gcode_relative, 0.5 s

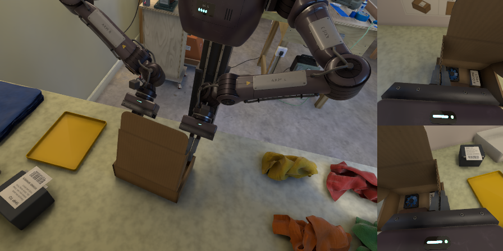R 491 -134 155, 78 -4 -62, -6 -100 -1, 2. L 498 76 155, 78 1 -62, 2 -100 1, 2. Base. Camera 897 148 741, -66 -15 -74, -34 93 12

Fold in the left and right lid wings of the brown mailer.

T1 G91 G1 X-9.1 Y3.3 Z-15.9 A0.6 B-7.9 C-0.4 S0.0
T2 G91 G1 X-10.8 Y0.5 Z-13.4 A-0.4 B-8.3 C0.4 S0.1
